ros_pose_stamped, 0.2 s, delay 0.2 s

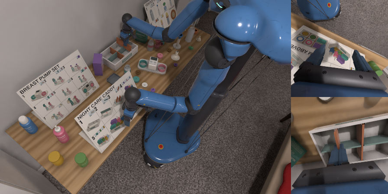R 506 -407 106, 3 -1 -100, 50 87 0, 5. L 375 261 183, 0 0 -100, 25 97 0, 84. Base. Camera 340 743 1131, -3 -55 -83, -99 -10 10
right_pose: {position: {x: 0.5064, y: -0.4069, z: 0.1057}, orientation: {x: 0.260, y: 0.966, z: -0.003, w: 0.016}}
right_gripper: {position: 0.0047}
left_pose: {position: {x: 0.3745, y: 0.2606, z: 0.1831}, orientation: {x: -0.128, y: -0.992, z: 0.001, w: 0.000}}
left_gripper: {position: 0.0840}
base: {forward: 0.0000, left: 0.0000, turn_left: 0.000}

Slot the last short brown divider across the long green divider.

right_pose: {position: {x: 0.5068, y: -0.4076, z: 0.0619}, orientation: {x: 0.260, y: 0.966, z: -0.004, w: 0.019}}
right_gripper: {position: 0.0000}
left_pose: {position: {x: 0.3748, y: 0.2606, z: 0.1830}, orientation: {x: -0.128, y: -0.992, z: 0.001, w: 0.000}}
base: {forward: 0.0001, left: 0.0001, turn_left: 0.000}
